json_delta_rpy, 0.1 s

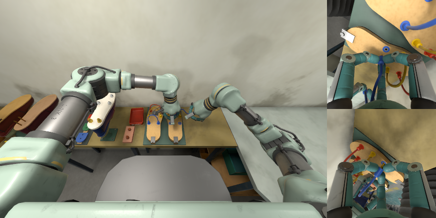R 475 -148 93, 26 37 -90, -96 2 -27, 12, tips 0 -16 132, 11 6 132, -12 7 132. L 464 -48 75, -7 -9 -99, 46 88 -11, 7, tips 0 12 132, 11 -7 132, -9 -5 131. Base. Head 0 49. Camera 105 -2 582, 66 0 -75, 0 -100 0

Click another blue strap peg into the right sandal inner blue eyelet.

{"right": {"position": {"x": 0.1, "y": 0.2, "z": -0.8}, "grip": 0.00}, "left": {"position": {"x": 0.7, "y": 0.5, "z": -0.7}, "rotation": {"roll": 0.3, "pitch": -0.1, "yaw": -0.2}, "grip": 0.00}}
